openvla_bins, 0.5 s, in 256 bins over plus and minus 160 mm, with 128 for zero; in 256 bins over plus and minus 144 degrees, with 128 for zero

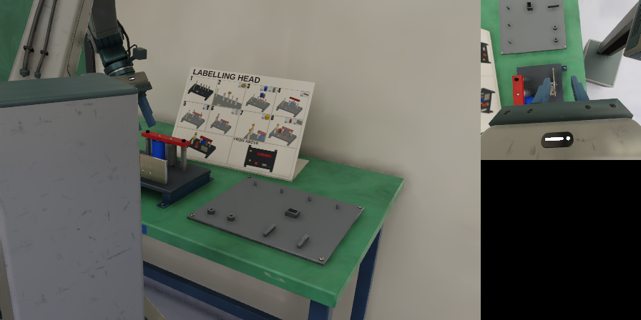R -232 -86 1051, 39 92 9, -50 29 -82, 40. Base. Camera 497, 5 -93 -36

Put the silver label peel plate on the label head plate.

125 122 101 128 128 128 94 128 128 128
